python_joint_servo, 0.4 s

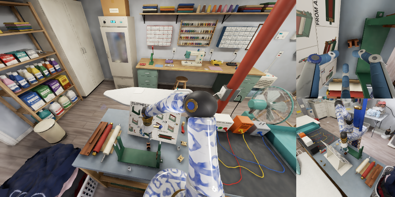R joints -2 36 36 112 -30 42 -96, 425 224 937, 0 0 -100, -88 47 1, 40, tips 0 -28 147, 24 14 147, -24 14 147. Torso joints 590. Base. Camera 25 163 1625, 77 11 -63, 14 -99 0
arm.servo_j([-0.041, 0.624, 0.636, 1.951, -0.530, 0.741, -1.667])
arm.gripper.move(0.040)
arm.move_thumb(0.000, -0.028, 0.147)
arm.move_index(0.024, 0.014, 0.147)
arm.move_middle(-0.024, 0.014, 0.147)
torso.move(0.590)
base.move(0.000, 0.000, 0.000)

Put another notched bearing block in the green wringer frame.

arm.servo_j([0.025, 0.727, 0.711, 1.988, -0.735, 0.703, -2.123])
